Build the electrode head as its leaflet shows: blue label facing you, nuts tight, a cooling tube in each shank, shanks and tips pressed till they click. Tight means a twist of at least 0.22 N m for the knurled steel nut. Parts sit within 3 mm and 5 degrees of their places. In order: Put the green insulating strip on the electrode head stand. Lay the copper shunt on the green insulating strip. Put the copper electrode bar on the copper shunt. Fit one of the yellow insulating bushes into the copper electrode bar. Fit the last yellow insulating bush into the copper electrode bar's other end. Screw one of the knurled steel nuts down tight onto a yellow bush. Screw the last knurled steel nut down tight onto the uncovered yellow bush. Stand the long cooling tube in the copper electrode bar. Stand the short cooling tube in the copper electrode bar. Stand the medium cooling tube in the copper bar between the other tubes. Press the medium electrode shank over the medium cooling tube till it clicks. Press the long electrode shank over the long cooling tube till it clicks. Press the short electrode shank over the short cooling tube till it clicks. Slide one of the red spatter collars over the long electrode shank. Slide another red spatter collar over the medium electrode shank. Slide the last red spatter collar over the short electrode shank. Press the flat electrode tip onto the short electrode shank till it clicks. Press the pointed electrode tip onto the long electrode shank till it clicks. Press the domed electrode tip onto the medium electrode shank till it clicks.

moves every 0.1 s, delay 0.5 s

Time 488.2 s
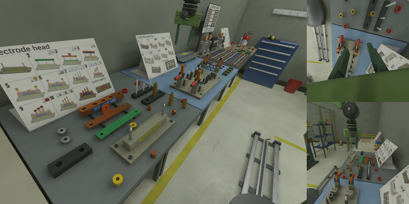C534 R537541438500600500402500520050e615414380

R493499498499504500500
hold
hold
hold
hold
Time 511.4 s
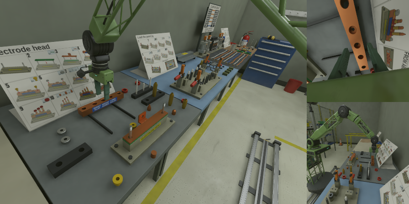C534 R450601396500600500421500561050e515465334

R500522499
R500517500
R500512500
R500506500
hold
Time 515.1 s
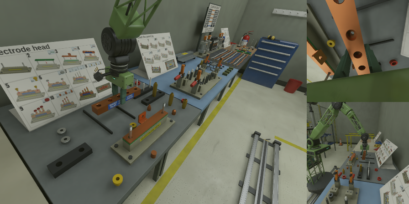C534 R477592376500600500421500561036e532439322

R527486482
R520493487
R512499491
R505502496
R502502498
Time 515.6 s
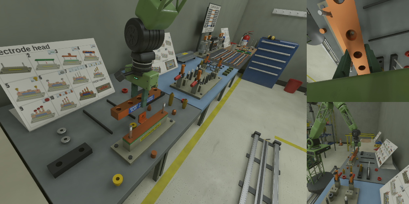C534 R496583362499600500421500561036e543426313

hold
hold
hold
hold
R500499500
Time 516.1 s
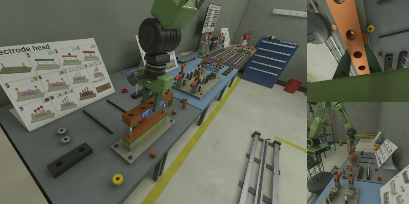C534 R505583356500600500421500561036e547422311

R501503500
R501504500
R500502500
R500502499
R500505499
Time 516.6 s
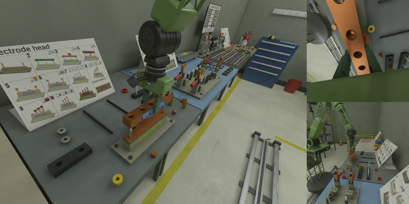C534 R505584355500600500421500561036e547423311

R501510499
R501514500
R500513500
R500509500
R501504499
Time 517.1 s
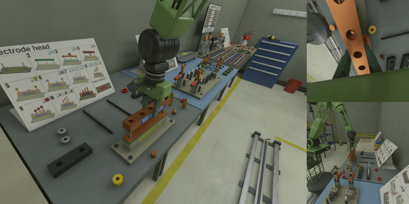C534 R505590355500600500421500561036e544426314

R501501499
R500500500
R500500500
hold
hold
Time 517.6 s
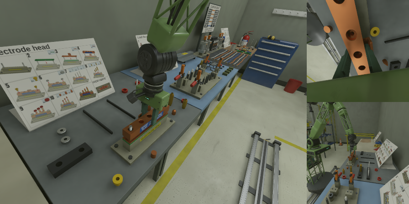C534 R505598356500600500421500561036e540431318

R500494500
hold
hold
hold
R500500500500500500510
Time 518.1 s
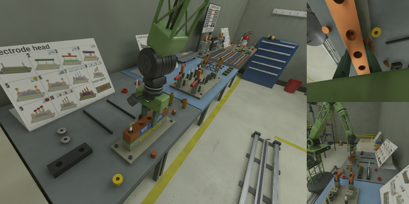C534 R505600355500600500421500561036e539432319

R500499500500500500503
R501498499
R500495500
R500487500
R500475500
R499467500
R497469501
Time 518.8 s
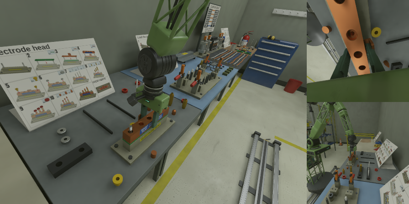C534 R505599356500600500421500561040e539432319

R494477502500502500503
R495488502500505500500
R496496502500510500500
R496500502500514500500
R494500502500516500500
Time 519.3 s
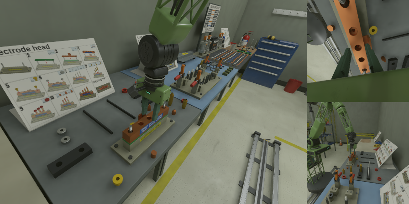C534 R505588356500600500421500561039e545424313

R493501502500518500500
R492502503500518500500
R492504503500518500500
R492504503500518500500
R491505503500518500500
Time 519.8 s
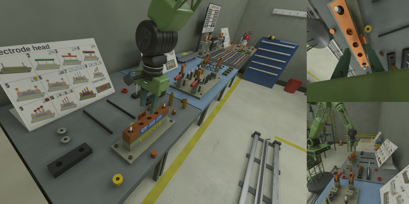C534 R502584357500600500432500574042e545424311

R491506503500518500500
R491506503500518500500
R492506503500518500500
R493506502500518500500
R493507502500518500500
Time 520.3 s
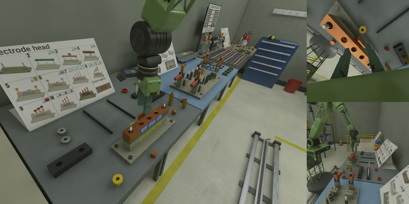C534 R498585358500600500458500591042e543426312

R494508502500518500500
R494511503500515500500
R493518503500510500500
R493523502
R496520501501501500500
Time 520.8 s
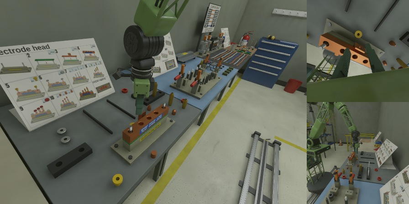C534 R493589360500600500494500600042e539430315

R500512500
hold
R500502501
hold
hold
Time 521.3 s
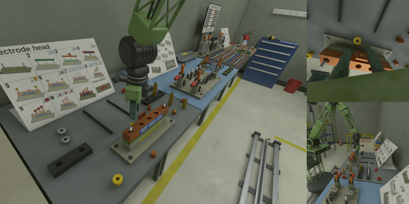C534 R490596361500600499513500599042e534435318

R500507499
R500515499499500500500
R499521500
R500522500
R500518499
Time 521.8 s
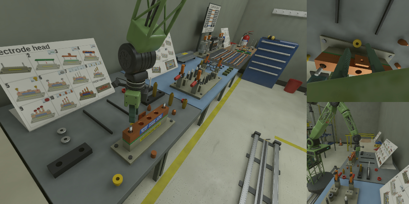C534 R490600361500600500513500599042e532437320

R500512500
R500506500
hold
hold
R500499500500500500460
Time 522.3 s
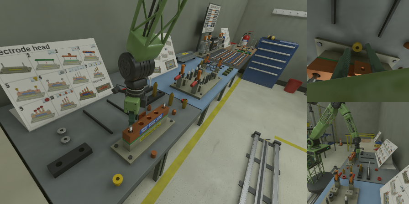C534 R490607361500600499513500599042e529442323

R500500500500500500460
R500500500500500500460
hold
hold
hold
